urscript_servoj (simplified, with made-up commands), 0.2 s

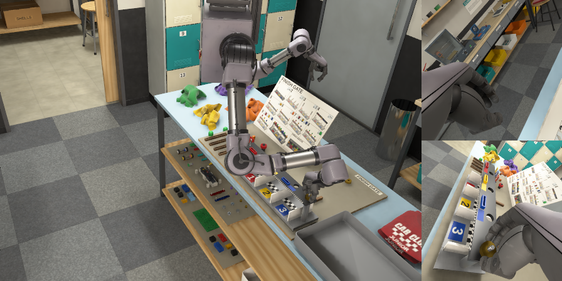R joints -4 39 105 76 -97 -86, 342 -356 164, 0 0 -100, -18 98 0, 26, tips 15 25 124, 22 66 125, 5 67 125, -11 40 66, -27 38 59. L joints 9 18 125 16 -96 10, 479 329 325, 0 0 -100, -100 0 0, 17, tips 15 -31 124, 22 -62 126, 5 -63 125, -11 -40 66, -27 -38 59. Torso joints 783. Base. Camera -69 -1525 1203, 2 82 -57, 100 1 4
right: servoj([-0.0616, 0.6792, 1.8337, 1.3335, -1.6969, -1.4939])
right: rq_move(186)
right: set_thumb([0.015, 0.025, 0.124])
right: set_index([0.022, 0.066, 0.125])
right: set_middle([0.005, 0.067, 0.125])
right: set_ring([-0.011, 0.040, 0.066])
right: set_little([-0.027, 0.038, 0.059])
left: servoj([0.1580, 0.3176, 2.1832, 0.2818, -1.6696, 0.1813])
left: rq_move(211)
left: set_thumb([0.015, -0.031, 0.124])
left: set_index([0.022, -0.062, 0.126])
left: set_middle([0.005, -0.063, 0.125])
left: set_ring([-0.011, -0.040, 0.066])
left: set_little([-0.027, -0.038, 0.059])
set_torso([0.783])
set_base([0.000, 0.000, 0.0000])

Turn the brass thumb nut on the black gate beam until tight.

right: servoj([-0.2409, 0.8068, 1.9511, 1.3480, -1.3010, -1.1343])
right: rq_move(200)
right: set_thumb([0.015, 0.030, 0.123])
right: set_index([0.022, 0.064, 0.125])
right: set_middle([0.005, 0.064, 0.124])
left: rq_move(209)
left: set_middle([0.005, -0.063, 0.126])
set_base([0.000, 0.000, -0.0001])
